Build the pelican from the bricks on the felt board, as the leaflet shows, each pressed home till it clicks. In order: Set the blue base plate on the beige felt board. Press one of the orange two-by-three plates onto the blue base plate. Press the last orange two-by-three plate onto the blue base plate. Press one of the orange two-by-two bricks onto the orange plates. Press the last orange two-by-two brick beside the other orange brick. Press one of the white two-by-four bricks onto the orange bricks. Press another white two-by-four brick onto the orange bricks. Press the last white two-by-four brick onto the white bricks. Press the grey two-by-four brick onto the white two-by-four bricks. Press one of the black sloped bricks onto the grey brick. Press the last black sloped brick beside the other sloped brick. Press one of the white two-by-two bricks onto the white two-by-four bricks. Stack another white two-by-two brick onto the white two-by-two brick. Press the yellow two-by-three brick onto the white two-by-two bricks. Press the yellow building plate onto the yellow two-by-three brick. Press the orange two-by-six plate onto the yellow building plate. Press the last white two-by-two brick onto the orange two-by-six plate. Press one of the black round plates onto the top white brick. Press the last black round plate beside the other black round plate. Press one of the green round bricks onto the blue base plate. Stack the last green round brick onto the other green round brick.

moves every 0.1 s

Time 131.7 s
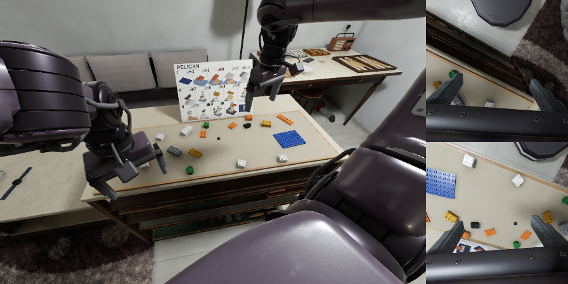C547 R540577370500600500417500444110e579498305 L454586299500600500417500444110e431482228

R500499498 L500499498
B502497495
B508490484
B515481468
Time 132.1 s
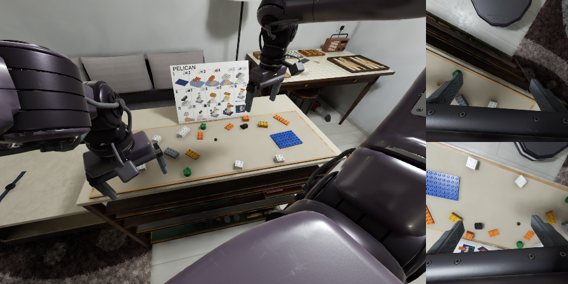C547 R540577371500600500417500444110e579498307 L454585300500600500417500444110e431482228

R502502503 L502501503 B521472453
B526464442
B529459435
B530457431
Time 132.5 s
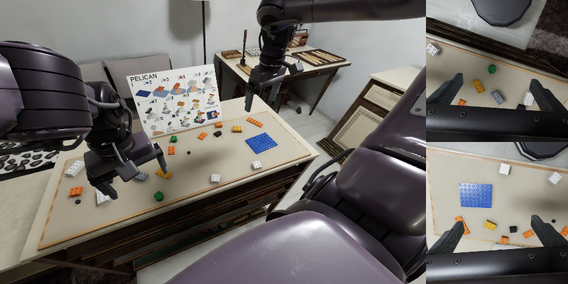C547 R540578370500600499417500444110e576498304 L454586299500600499417500444110e430482224

B529459432
B527463439
B523468448
B517476460
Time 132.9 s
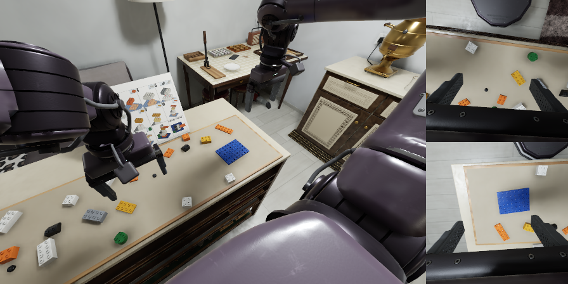C547 R540578370500600500417500444110e577498303 L454586299500600499417499444110e429482224

B511486475
B504495491
hold
hold
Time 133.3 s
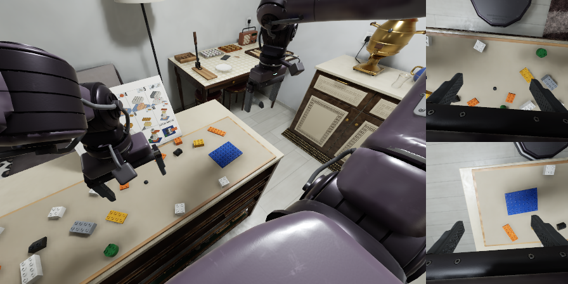C547 R540577370500600500417500444110e579498305 L454586299500600500417500444110e430482228

hold
hold
hold
hold
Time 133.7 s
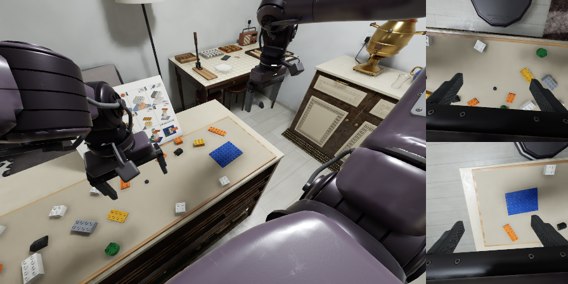C547 R540578370500600499417500444110e579498305 L454586299500600499417499444110e431482228

hold
hold
hold
hold
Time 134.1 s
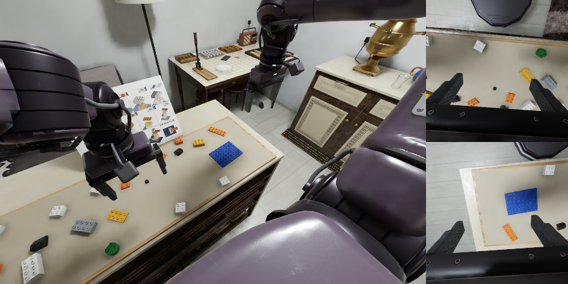C547 R540577370500600500417500444110e579498306 L454586299500600500417500444110e431482229

R502500500
R504500500
R507499499501501501500
R510499498501501502500
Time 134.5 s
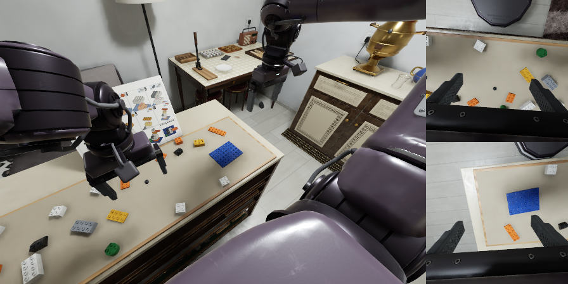C547 R542577371499600500417499445110e580498305 L454586299500600499417500444110e431482228

R514500498501501503500
R517502499501501503500
R519504499501500503500
R521505499501500503500
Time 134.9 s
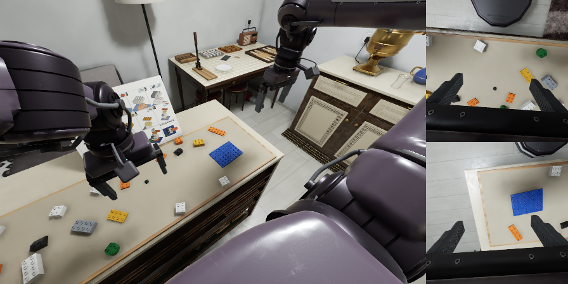C547 R549579371495600501416496445110e587502302 L454586299500600500417500444110e431482228

R521507497500500504500
R521510496500500505500
R521514495500500505500
R518517493500498506500e520521495
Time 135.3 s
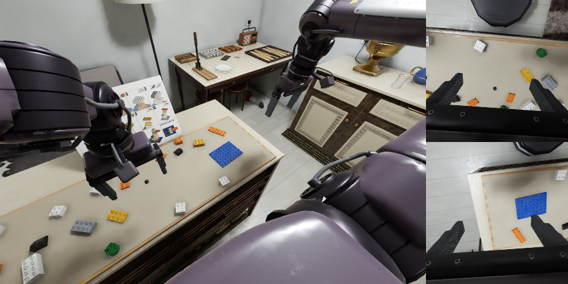C547 R559585370486599501417489445110e595508298 L454586299500600500417500444110e430482228

R514520492500497507500e520525496
R510524492499496507500e518527498
R506527491499495507500e516529500
R500529490499493507500e515531502
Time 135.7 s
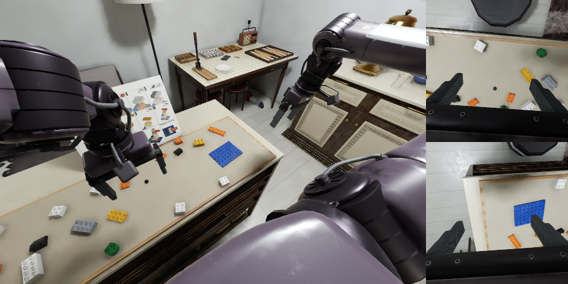C547 R563596367475597499423479440110e603519296 L454586299500600500417500444110e430482228

R493530489499491507500e512532504
R487530490499489507500e509533507
R480530490500487507500e505535511
R475529490500486507500e502533513
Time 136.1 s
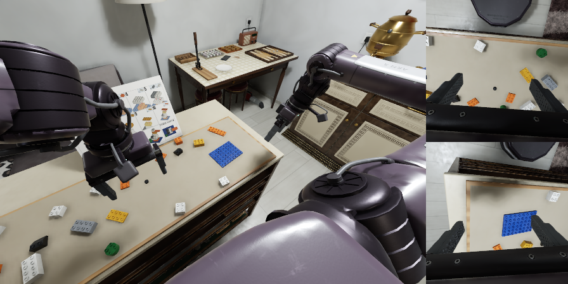C547 R556610363465593492438471427110e608534298 L454586299500600500417500444110e430482228

R470527490501484506500e497530516
R466524491502482506500e495530518
R464521491502481505500e491526521
R462516492503480504500e488520523
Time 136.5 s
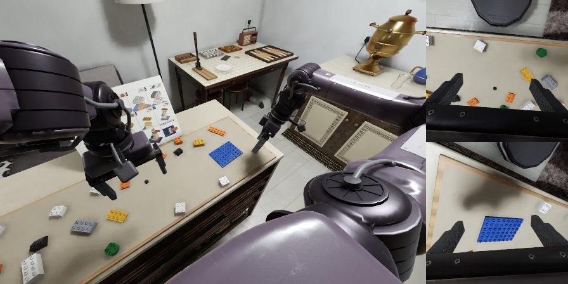C547 R541620359461590484463468413110e606546306 L454586299500600500417500444110e430482228

R462514491504480503500
R463510492505479502500
R466507493506478501500e481510524 Le501500502
R469505495507479500500e481504523
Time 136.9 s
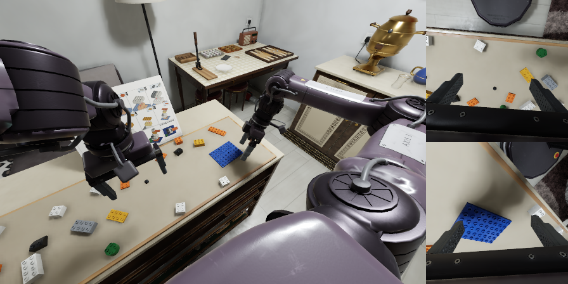C547 R527625357464591479491474404110e600552314 L454586299500600500417500444110e431482228

R468502497509476499500e477498525 Le501500503
R474499498508478497500e477495522
R481497500508480496500e479493519
R484496501508481496500e480490517
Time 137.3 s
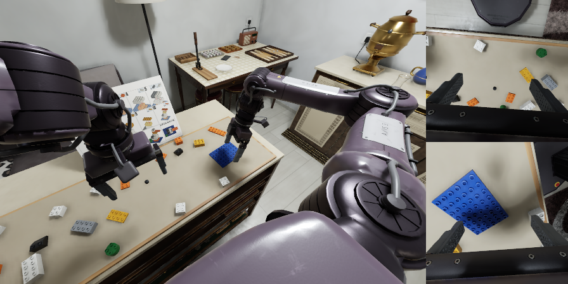C547 R516625357476595480524486404110e591551324 L454586299500600500417500444110e431482228

R488495503508483496500e482488514
R491494505509484495500e483486512
R494493506508485495500e484483510
R496492506508487495500e485484508
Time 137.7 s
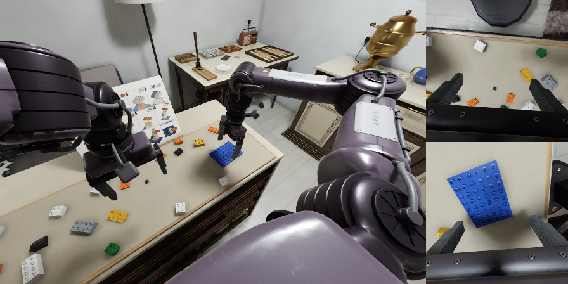C547 R512623360487598487546495411110e584544329 L454586299500600500417500444110e431482228

R498491507508488494500e486486507
R500491507507490494500e486486506
R501492507506492495500e489487504
R501493506505493496500e491489503
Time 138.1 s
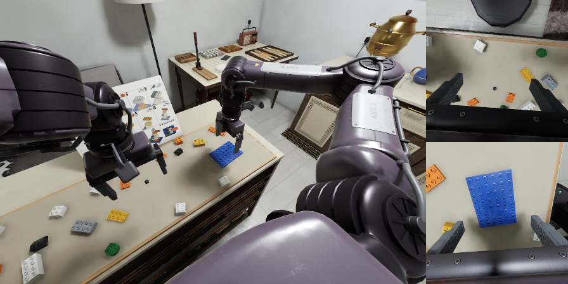C547 R513620363495600495557499418110e579538331 L454586299500600500417500444110e431482228

R502493504504494497500e492490502
R502494503503496497500e493492502
R501496502502497498500e494495502
R500497501501498499500
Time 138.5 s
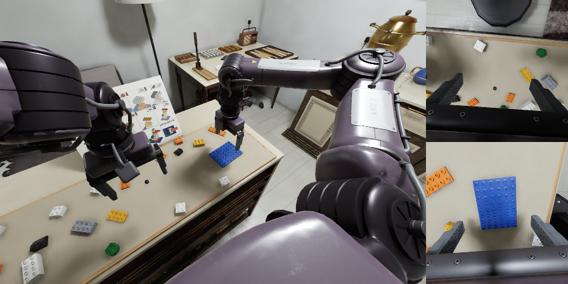C547 R513618365500600499563500423110e577535331 L454586299500600500417500444110e431482228

hold
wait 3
R500499498
R500499497
hold
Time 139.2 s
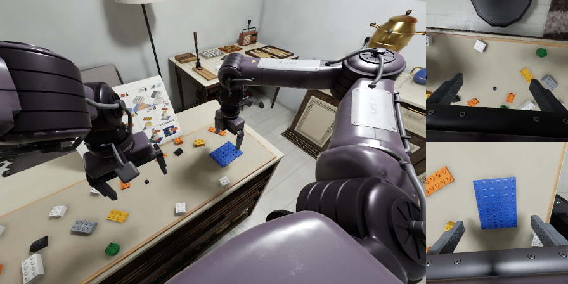C547 R513617365500600499563500423110e577535331 L454586299500600500417500444110e431482228

hold
hold
R500511498 L489505501500493500460e487507508
R500524498501500500500 L477511504500486500460e479511511
R499529499 L464518507500479499460
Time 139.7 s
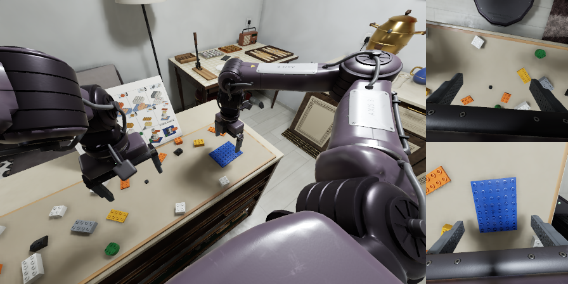C547 R513622365500600500563500423110e576536332 L449588300500600499423500436110e426484231

R499526499 L455522508501473500500e473517514
R500516499 L451524508501470500460e468521514
L450524508500469500466e467525514
L450524509500469501500e462533514
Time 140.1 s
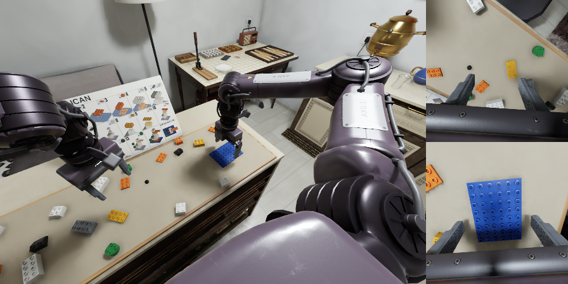C547 R513630365500600500563500423110e576538332 L429599305501600500458500409064e413493235

L451525509501470501500e459540512
L450525509501470500500e462542510
L449524509500470500500e468543509
R500499498 L451524509500470501500e475542509
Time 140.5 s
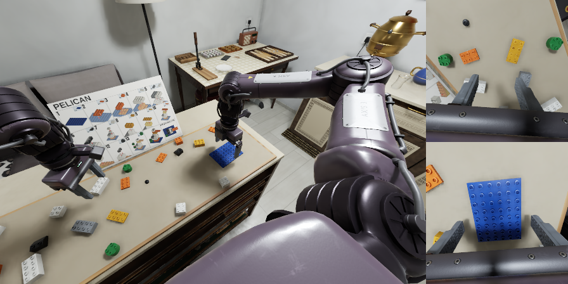C547 R514630365500600500563500423110e576538332 L407610309501600500503500400059e396511239

L454523508500471501500e483536509
L462518507501476500500
L473513505501483500500
L486506502500491501500
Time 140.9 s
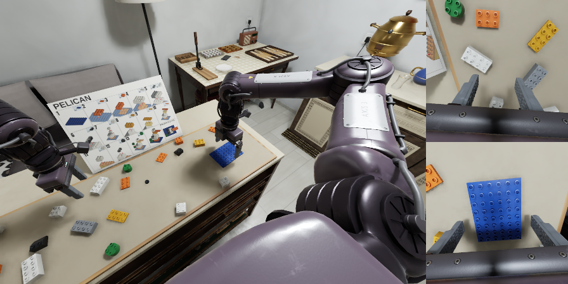C547 R514630365500600500563500423110e577538332 L390618313501600500539500408059e391522241

L496501499
L500499499
hold
R500501499
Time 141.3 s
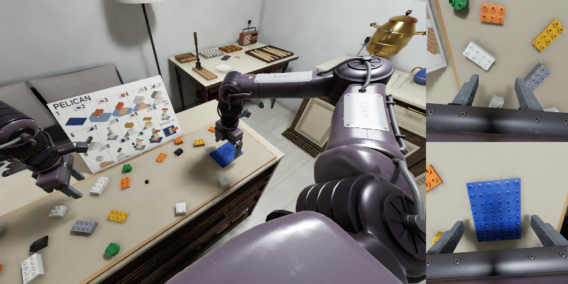C547 R514630365500600500563500423110e577538332 L389619313500600500541500409059e391522242

R500511499500500499500
R500520499
R500521500
R501516500
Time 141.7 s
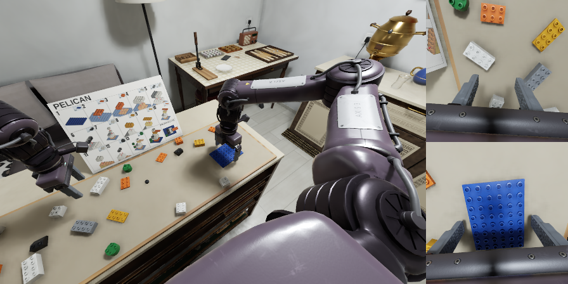C547 R514637365501600500563500423110e575541333 L389619313500600500541500409059e391522242

R501508499
hold
hold
R500499498500500500460
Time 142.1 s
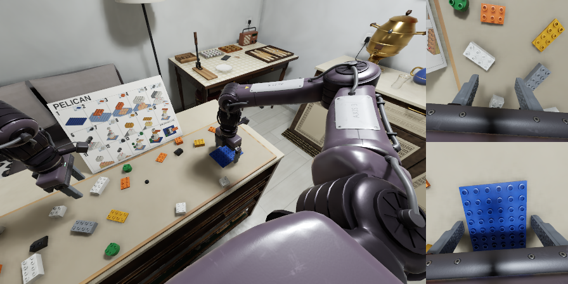C547 R514639365501600500563500423110e575541334 L389619313500600500541500409059e391522242

R500499498500500500460
R500499499500500500460
R500499499501500500460
R500499499501500500460
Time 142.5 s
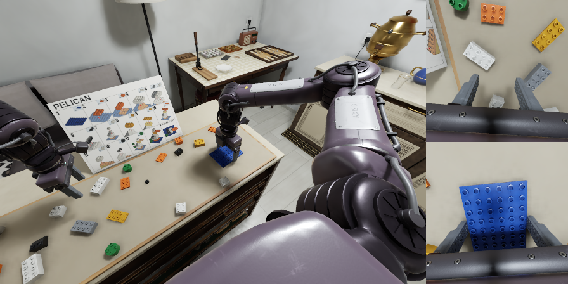C547 R514639365501600500563500423095e575541334 L389619313500600500541500409059e391522242

R500499498500500500490
R499497498500499500490
R497486497500498500490
R493474493500497501500e498489499
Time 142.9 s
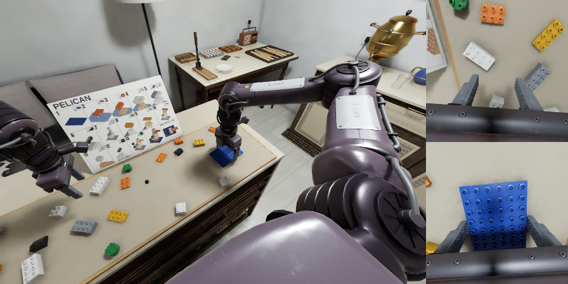C547 R514639365501600500564500423095e575541333 L389619313500600500541500409059e391522242

R479476480500490500500
R464484468500482500500
R457492462500479499500
R455496461500478500500
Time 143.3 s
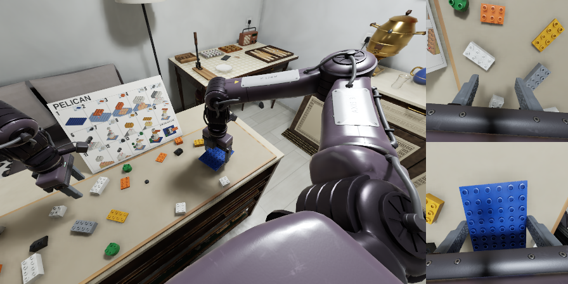C547 R500630354500600501580500440095e567536336 L389619313500600500541500409059e391522242

R455498461500478500500e459492510
R456498461500478500500e455491508
R456498461500478500500e453492505
R456498461499478501500e452496502
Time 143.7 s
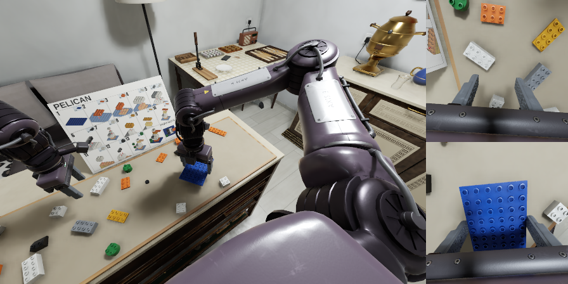C547 R481630337501600501595500470095e549533339 L389619313500600500541500409059e391522242

R456498462500478500500e450496499
R456498462500478500500e448496495
R456498461500478501500e447497490
R457499462500478501500
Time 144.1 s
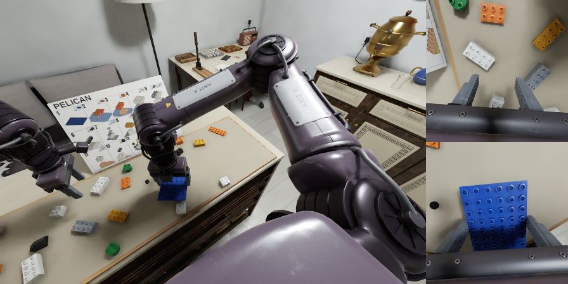C547 R461629320500600501600500504095e527531337 L389619313500600500541500409059e391522242

R458505463500479500500
R463512467500481500500
R475518478500487501500
R489521490500494501500
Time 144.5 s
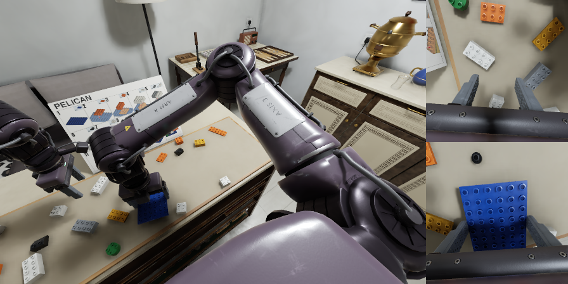C547 R445634307501600501595499531095e508534331 L389619313500600500541500409059e392522242

R498517497
R501511500
R502505500
hold
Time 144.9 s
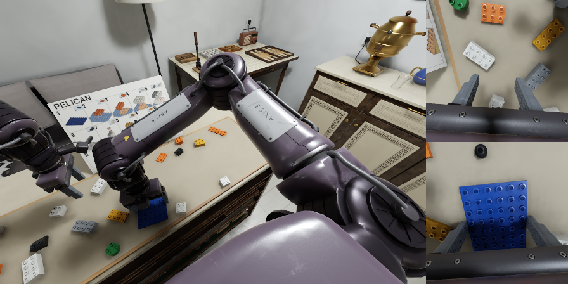C547 R444640306500600501595500532095e506537330 L389619313500600500541500409059e391522242

hold
R501500500500500500513
hold
hold
hold
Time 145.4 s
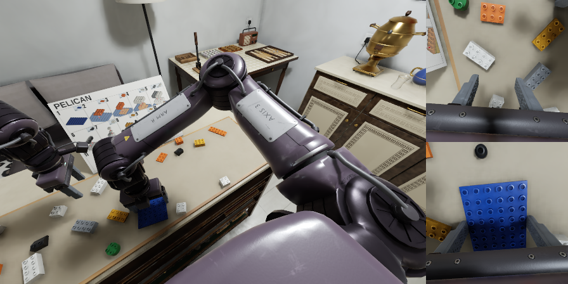C547 R444640306500600501595500532098e506537330 L389619313500600500541500409059e392522242

hold
hold
R502491501
R502478503500498500500
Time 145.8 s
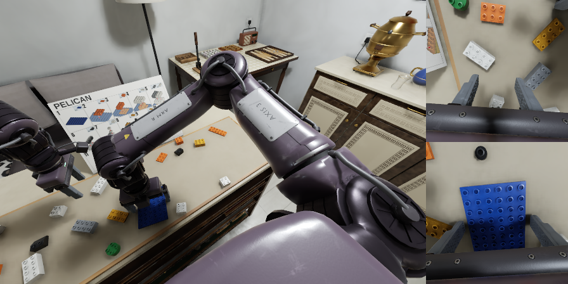C547 R445637307500600501594500533108e506536330 L389619313500600500541500409059e392522242

R504472516500492500500e511480501
R506475538500484500500e519479504
R508481554500477500500e520483504
R509486560500474500500e517486503
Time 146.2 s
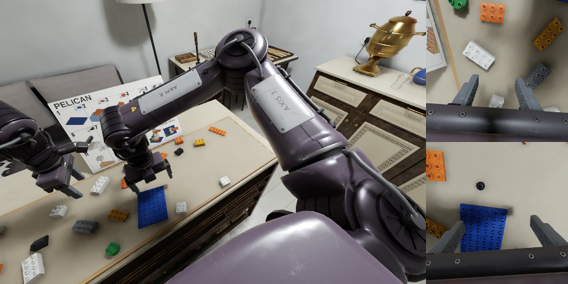C547 R447627325500600501582500557108e513528332 L389619313500600500541500409059e391522242

R510488562500473500500e512489501 L506501503
R509489561500473500500e507490499 L514504508501500500500
R509490560500473500500e502496499 L523507514
R509489560500473500500e500508503 L532510520
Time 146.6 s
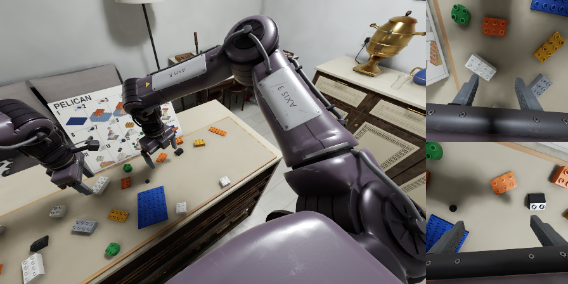C547 R450623352500600500553500585108e518523332 L396621318500600501541500409059e393524246

R509491554501476500500e496512503 L537514523
R508493543501481500500e492509500 L537515524
R505495526500487500500e491507499 L530516520
R502497509e494507500 L519518511
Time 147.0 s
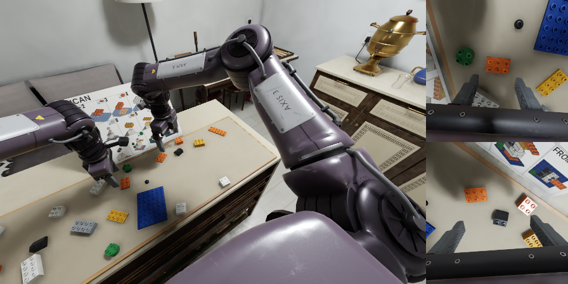C547 R453620367500600499531501595108e517527332 L410629327500600500541500409059e401529256

R500499500501499500500e495503499 L509515504
Re496502499 L503507500
hold
R501499498 L500499498
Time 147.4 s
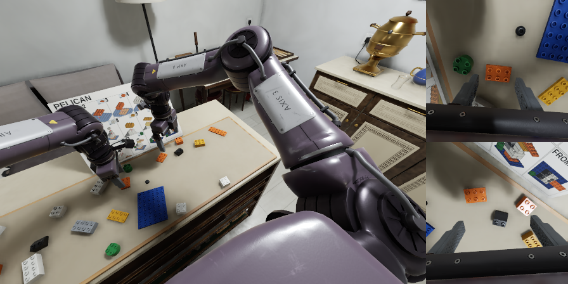C547 R453620368500600500530500595108e517527333 L412632328500600501541500409059e402531259

hold
hold
hold
R501500499 L500498498
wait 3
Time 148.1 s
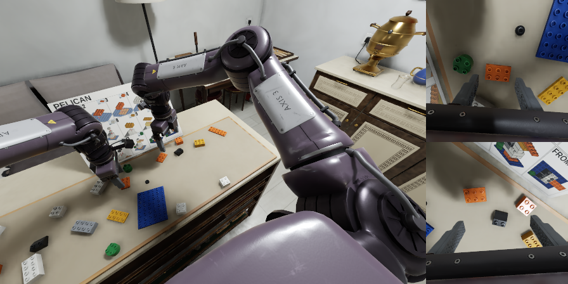C547 R453621368500600500530500595108e517527333 L412632328500600501541500409059e402531259

L502507498500502500500
L502514497500504500500
L501515498
L501512499
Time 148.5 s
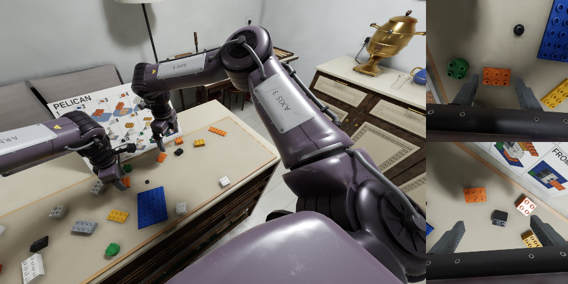C547 R453621368500600500530500595108e517527333 L412637328500600500537500407059e402534259

L501506499
hold
hold
L501499498500500500460
L500499499500500500460
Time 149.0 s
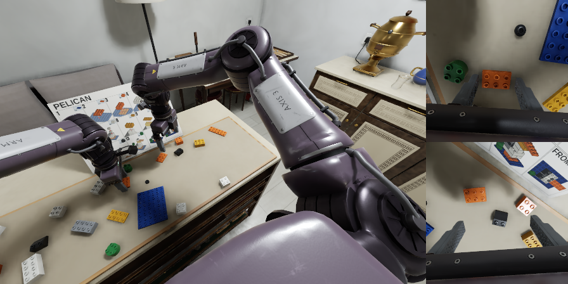C547 R453621368500600500530500595108e517527333 L412638328500600500537500407059e402535260

L500499499500500500460
hold
hold
L501500498500500500460
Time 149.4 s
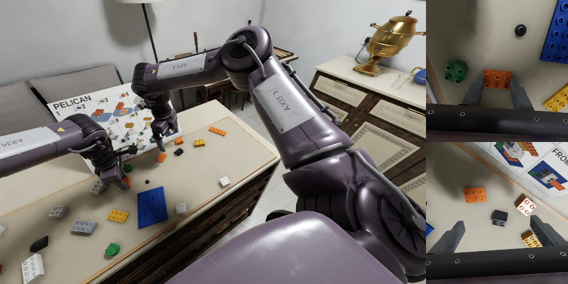C547 R453621368500600500530500595108e517527333 L412638328500600500537500407041e402535260

L501500498500500500490
L500499499500500500490
L500497499500500500490
L502487497
L507477493
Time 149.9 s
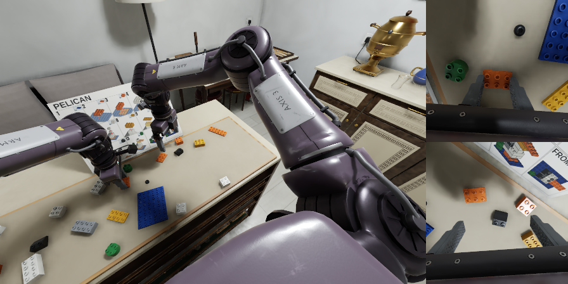C547 R453621368500600500530500595108e517527332 L413636327500600500537500407041e402533259

L520479481500501500500
L533487469500502500500
L540494464500503500500
L541499463
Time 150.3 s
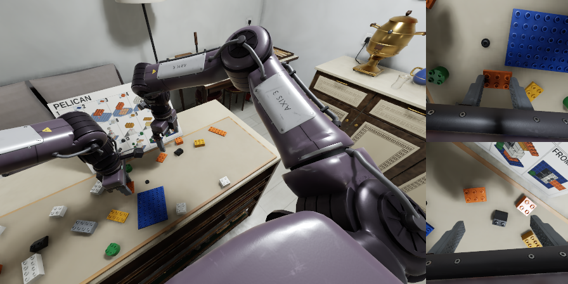C547 R453621368500600500530500595108e517527333 L425630317500600501535501406041e398528254

L539502465499502500500
L535504468499502500500
L525507477
L514510487500501499500
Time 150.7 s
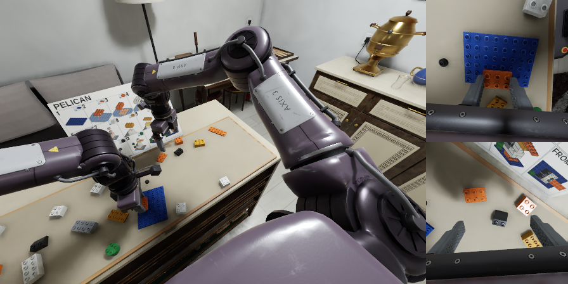C547 R453621368500600500531500595108e516527333 L438631304500600500533500405041e397528253

L506507495
L502502498
hold
hold
